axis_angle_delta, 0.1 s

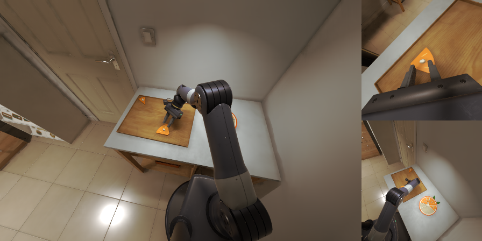R 372 428 64, -60 26 -76, 40 91 0, 33. Base. Camera 8 183 699, 54 22 -81, 38 -92 0

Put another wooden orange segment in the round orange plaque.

position: -0.3 0.4 -0.5; rotation: -0.10 0.65 0.75 0.7
base: 0.0 0.0 0.0
